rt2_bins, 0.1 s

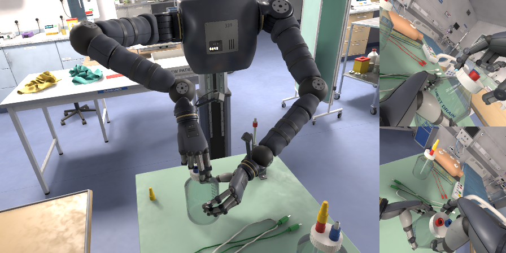R 550 -166 168, 0 -1 -100, 100 10 0, 68, tips 15 5 125, 24 88 125, 6 88 125, -10 40 65, -21 39 59. L 558 -158 81, -7 -96 -26, -100 7 -1, 94, tips 14 12 123, 20 -98 126, 4 -97 126, -13 -95 122, -27 -92 108. Base. Camera 1173 -233 652, -87 7 -48, 12 99 -8

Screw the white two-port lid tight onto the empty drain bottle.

0 128 128 128 128 128 129 74 128 128 128 128 128 128 128 128 128 128 128 128 128 128 128 128 128 128 128 128 128 44 128 128 128 128 128 128 128 128 128 128 128 128 128 128 128 128 128 128
